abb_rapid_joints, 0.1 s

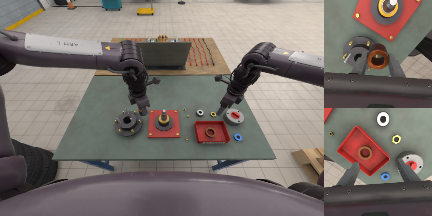R joints 112 58 -121 102 -76 9 -98, 473 -316 192, -1 0 -100, 77 -64 -1, 82. L joints 112 27 -115 107 -71 15 -75, 450 95 212, 0 0 -100, -89 -45 0, 43. Torso joints 785. Base. Head 0 55. Camera 129 -1 685, 57 0 -82, 0 -100 0
T_ROB_R: MoveAbsJ [111.9,57.7,-120.6,101.9,-76.3,8.9,-97.9], vmax, fine, tool0;
T_ROB_R: g_MoveTo 81.9;
T_ROB_L: MoveAbsJ [112.4,26.9,-115.1,106.9,-70.6,14.8,-75.0], vmax, fine, tool0;
T_ROB_L: g_MoveTo 42.6;
Set_torso [785.2];
Set_base [0.0,0.0,0.0];
Set_head [-0.1,55.1];

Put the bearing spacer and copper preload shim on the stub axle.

T_ROB_R: MoveAbsJ [111.9,57.7,-120.6,101.9,-76.3,9.0,-97.9], vmax, fine, tool0;
T_ROB_L: MoveAbsJ [110.9,16.4,-113.1,98.0,-70.4,17.3,-72.5], vmax, fine, tool0;
T_ROB_L: g_MoveTo 33.1;
Set_head [0.1,55.1];
